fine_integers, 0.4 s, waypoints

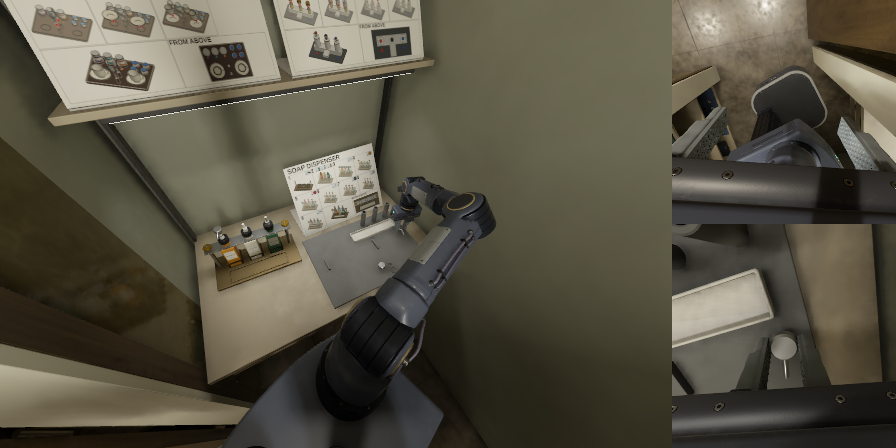R 273 -711 39, 0 1 -100, -52 -85 -1, 26. L 168 384 391, 0 0 -100, 82 -57 0, 110. Base. Head -45 48. Camera 25 -58 778, 47 -47 -75, -71 -70 0
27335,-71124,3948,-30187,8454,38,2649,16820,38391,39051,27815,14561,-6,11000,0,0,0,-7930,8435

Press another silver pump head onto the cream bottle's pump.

35153,-59688,10369,-30343,7872,146,0,16828,38435,39044,27808,14558,-27,11000,-3,-6,-1,-7920,8434
